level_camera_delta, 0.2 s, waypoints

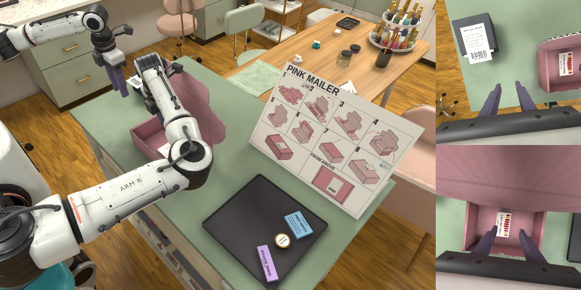R -146 671 676, 10 99 10, 67 1 -74, 61. L -342 641 855, 3 100 3, 69 0 -72, 40. Base. Camera 776, 0 74 68, 100 0 0

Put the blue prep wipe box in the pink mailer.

R630490360498555505503 L501500500500500499500 B500500500
